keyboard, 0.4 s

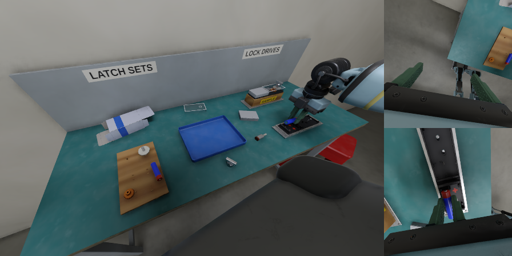R 449 375 420, 2 100 0, 36 0 -93, 17. L -424 155 1, 0 100 0, 89 0 46, 110. Base. Head -28 46. Camera 429, 0 72 70, 100 0 0

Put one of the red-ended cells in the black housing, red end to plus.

R> d1 f7 w2 x8
